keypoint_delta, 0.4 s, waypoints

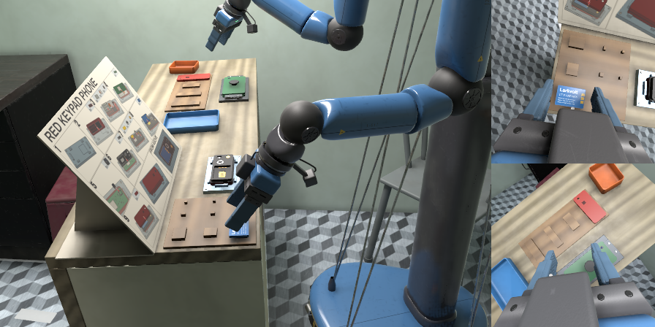R -120 422 1498, -49 82 29, 51 0 86, 60. L -55 537 740, -58 82 1, 1 0 100, 66. Base. Camera 592, -3 50 86, 100 6 0

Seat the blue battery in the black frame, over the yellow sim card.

R500500500 L500520500501501500501501500 B500500500
